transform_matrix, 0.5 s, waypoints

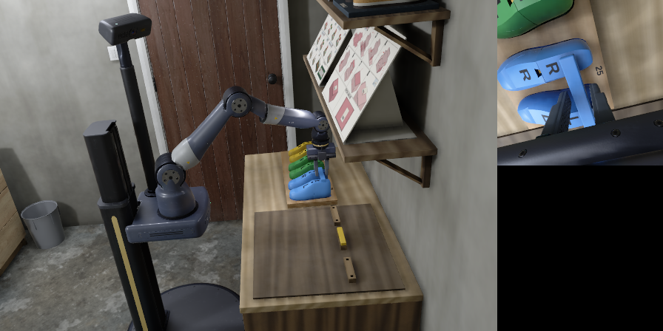R 646 112 105, 0 1 -100, 100 -1 0, 29. Base. Camera 438 -1531 1005, -5 89 -45, 99 0 -10
matrix: 0.012 1.000 0.000 0.646 1.000 -0.012 0.005 0.112 0.005 0.000 -1.000 0.105; gripper: 0.029
base: 0.000 0.000 0.000

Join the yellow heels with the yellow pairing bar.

matrix: 0.012 1.000 0.000 0.647 1.000 -0.012 0.008 0.092 0.008 0.000 -1.000 0.127
